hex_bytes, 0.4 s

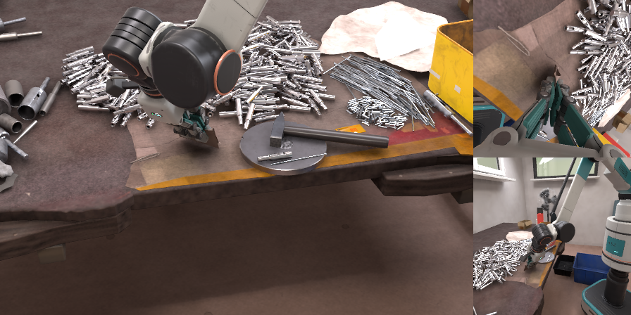R -67 592 900, 25 85 47, 36 -53 77, 2. Camera 639, 0 59 81, 100 -1 0

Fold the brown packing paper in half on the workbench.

7F078381A59E79F8EDFFF
